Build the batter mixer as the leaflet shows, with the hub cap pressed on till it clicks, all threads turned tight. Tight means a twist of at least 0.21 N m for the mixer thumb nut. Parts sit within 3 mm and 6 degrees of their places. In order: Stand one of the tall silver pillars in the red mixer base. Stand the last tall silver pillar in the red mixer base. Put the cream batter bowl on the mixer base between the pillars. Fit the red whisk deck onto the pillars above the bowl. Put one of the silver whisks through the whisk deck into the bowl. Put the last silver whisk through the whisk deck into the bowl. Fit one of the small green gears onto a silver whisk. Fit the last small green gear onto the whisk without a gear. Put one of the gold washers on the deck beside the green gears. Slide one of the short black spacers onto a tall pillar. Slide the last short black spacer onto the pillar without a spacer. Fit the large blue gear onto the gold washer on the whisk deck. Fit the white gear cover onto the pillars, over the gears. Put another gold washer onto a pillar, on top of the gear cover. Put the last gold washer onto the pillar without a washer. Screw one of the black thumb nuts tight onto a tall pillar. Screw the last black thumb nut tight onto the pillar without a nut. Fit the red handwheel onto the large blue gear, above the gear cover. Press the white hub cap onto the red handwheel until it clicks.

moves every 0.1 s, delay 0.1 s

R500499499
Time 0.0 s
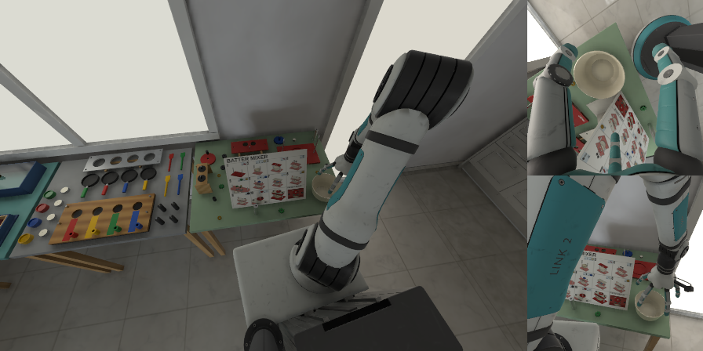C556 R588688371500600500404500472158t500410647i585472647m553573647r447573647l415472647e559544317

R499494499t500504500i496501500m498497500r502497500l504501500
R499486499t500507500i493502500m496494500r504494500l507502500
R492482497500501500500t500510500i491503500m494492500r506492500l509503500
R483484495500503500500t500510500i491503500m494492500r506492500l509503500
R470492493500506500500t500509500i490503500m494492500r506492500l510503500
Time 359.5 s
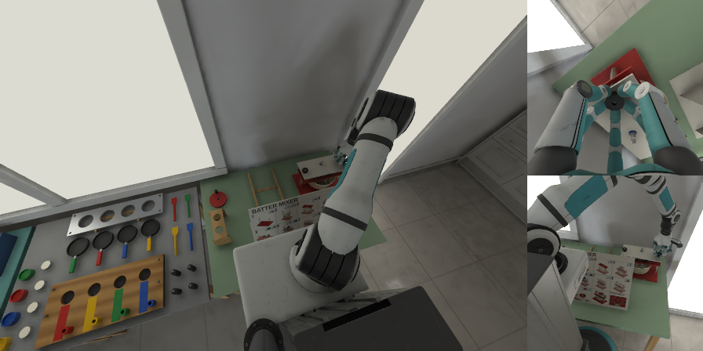C556 R607705409500600500400500492025t500479647i519492647m511516646r488517647l480494647e571575341

R499498499500554500500i474510482
R499498499500555500500i475511483r514476482l526506483
R499498498500555500500r513475482
R499498498500554500500i476513482m483480483r512474482l526504483
R499498498500554500500
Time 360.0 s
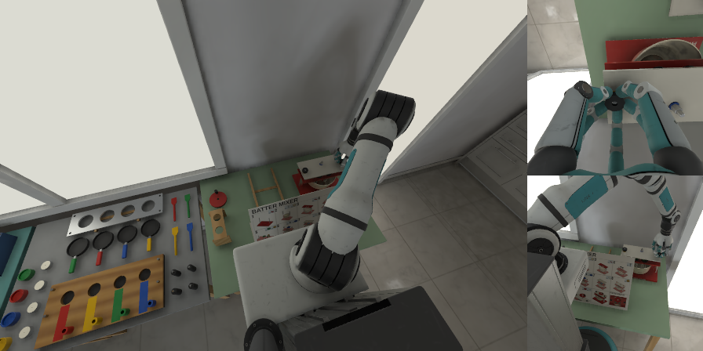C556 R607705409500600500439500579024t500480646i518492646m512515646r490518646l480496646e571575341

R499498498500554500500
R499498498500554500500
R499498498500555500500
R499498498500555500500
R499497498500554500500i476512483r512475482
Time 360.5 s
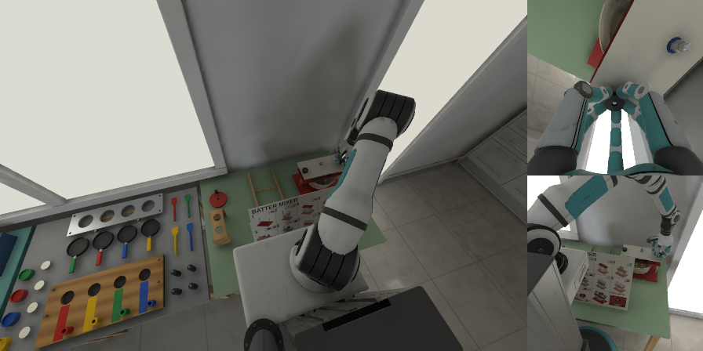C556 R607705409500600500534500594024t500480646i518493646m511516646r490518646l480495646e571575341

R499497498500551500500
R499498498500544500500
R499497497500537500500
R499497497500534500500
R499497498500533500500
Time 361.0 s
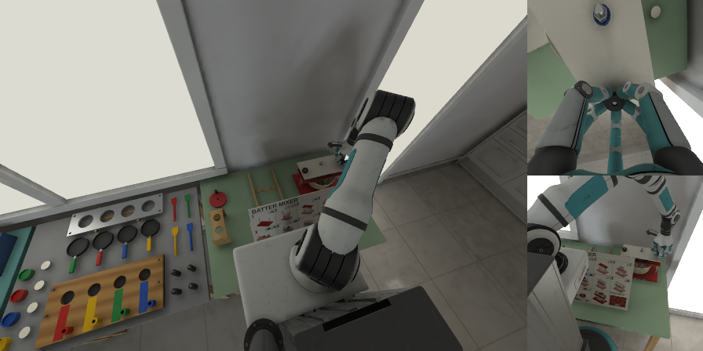C556 R607705409500600500592500540024t500480646i518493646m511516646r490518646l480495646e571575340

R499497498500533500500
R499497497500533500500i477513483r512473482
R498497498500533500500
R498497498500531500500i478518483m479482483r508471482l526499484
R499497499500523500500i479521483m477485483l526495485
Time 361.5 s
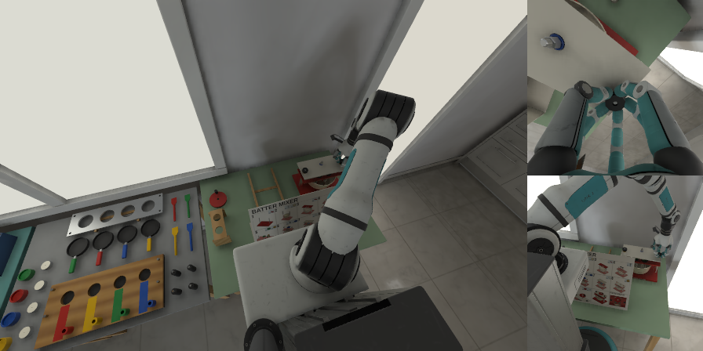C556 R607705409500600500598500482024t500480645i517487646m517512645r492518646l481501645e571575341

R499499499500499500500i480524483m474487483l526491485
Ri480526483m472488483r506471482l526488486
Ri481527483l527487486
hold
Ri481528482m472488483l528487484
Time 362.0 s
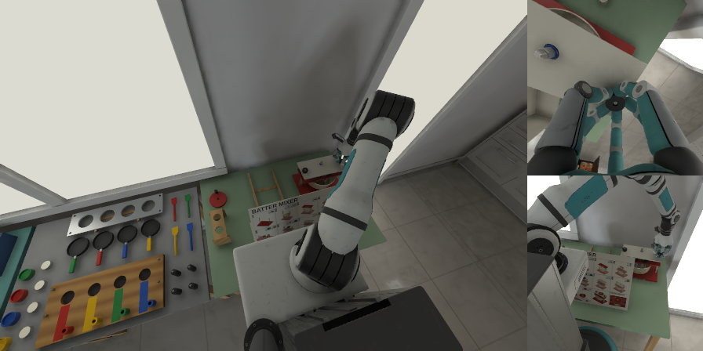C556 R607705409500600500598500479024t500480645i517488646m516512645r491517646l480500645e571575341

Ri481527483m472489484r507472483l528485485
R499499498500501500500t501517491i482526484m472491485r506473484l527485486
R499499498500499500500t501516491i483525484m472492485r505474484l526485486
R499499498500485500500t501516491i483524485r505474485
R499499498500466500500t501515491m473492486r505475485l525486487
R499499498500453500500t501515492i483523486r507476486l525488487
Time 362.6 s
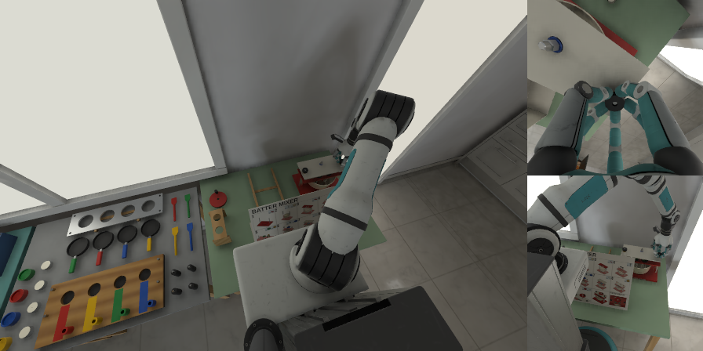C556 R607705409500600500600500505024t500480645i518492646m511515646r486515646l480495646e571575341

R499499497499449500500t501515492i484521487r511479486l525491487
R499498496499449500500i484516487m482487487r516482486l524498487
R500498496500449500500i485510489m488484488r520486487l522507487
R502498497500448500500i485502491m493479488r525488486l511519490
R502497498500447500500t500512493i484497492m497478489r527491487l510519491
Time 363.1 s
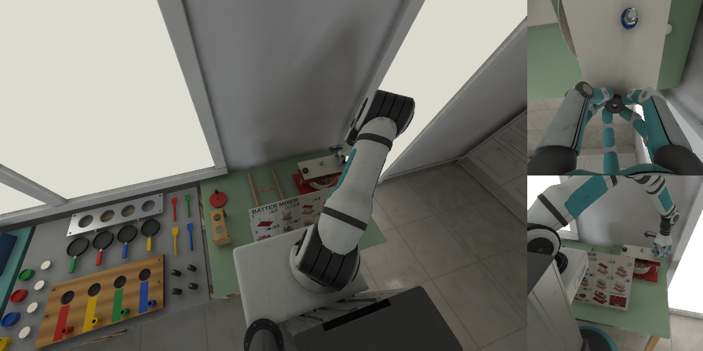C556 R607706409500600500554500584026t500483644i519507644m499523644r479507644l491484642e571575341

R501497500500447500500i482493492m499476489r528494488l508518492
R500497500500447500500t500511494i481491492m500477490r528496489l508517493
R499497500500447500500i480491492m500477491r529497489l508517493
R499498500500448500500t499512493i477493489m497476489r529495487l510517491
R498498499500448500500m494477488r528494487
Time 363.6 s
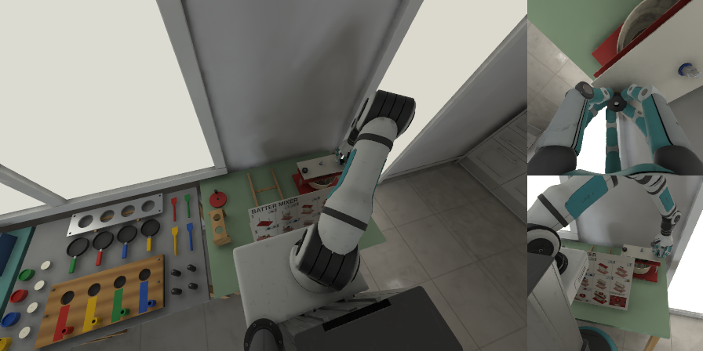C556 R607705409500600500462500592024t500482645i522498647m509520647r485512646l488487644e571575341

R496499498499447500500t499513492m491478487l513514490
R496499497499447500500t499513492r524492487l514512490
R496499497500447500500
R496499496500447500500i475499487l514510490
R496499496500448499500
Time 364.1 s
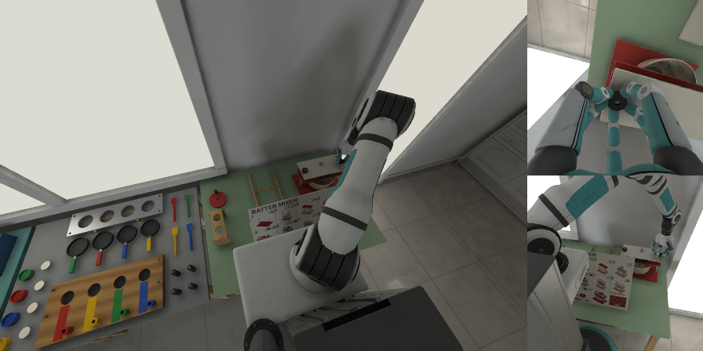C556 R607705409500600500402500520024t500481645i522496647m511519647r487514646l487488644e571575340

R497499495500448499500
R497499495499447500500i475498487r523493488l515509490
R498499495499447500500
R499499495500448500500t499515492m489478487
R500499495500463500500
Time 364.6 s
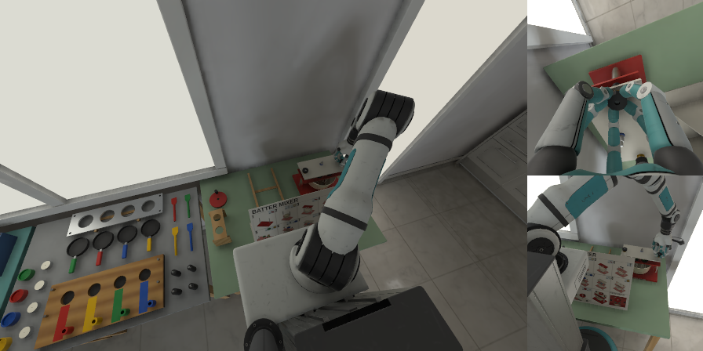C556 R607705409500600500427500432024t500481646i522494647m512518647r487513646l487487644e571575340

R500499495500484500500t499515491i474499487m489479487r522494489l515508490
R500499496500496500500
hold
R500499499l515507490
Rr521495490l515506490
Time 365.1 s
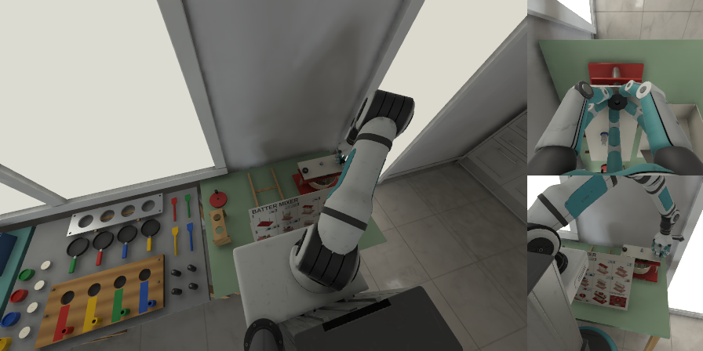C556 R606705410501600500438500421024t500481645i522493647m513518647r488514646l488487643e571576341

R500499498
hold
Rr519495490l515505490
R500499499500500500500
hold
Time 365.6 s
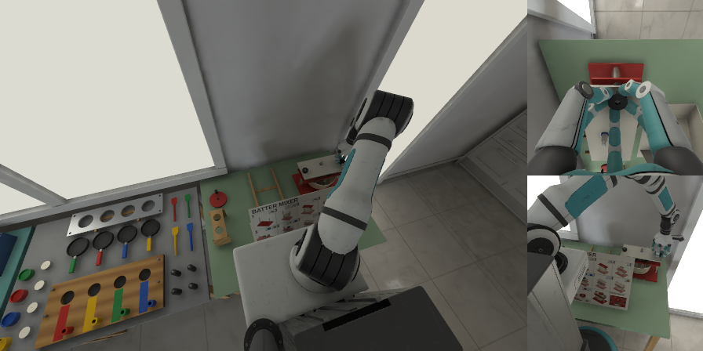C556 R606705410501600499438500421024t500481645i522492648m513518647r489514645l488487643e571576341

Rt500515491i475503486r519495491l515503490
hold
R500499499500500500500
hold
Rr518495492l514503491
hold
R500499498t500511494i482503491m491485492r512496494l510502494
R501499496501501500500t500503498i494501498m497495498r504499498l503501498
